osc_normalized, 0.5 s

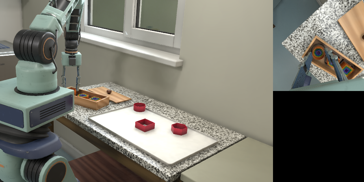R 502 243 62, -1 0 -100, 73 -68 -1, 52. Base. Camera -702 -750 557, 85 43 -31, 47 -88 6

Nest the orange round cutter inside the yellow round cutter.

[0.002, -0.002, -0.080, 0.000, 0.000, 0.000, 0.33, 0.000, 0.000, 0.000]
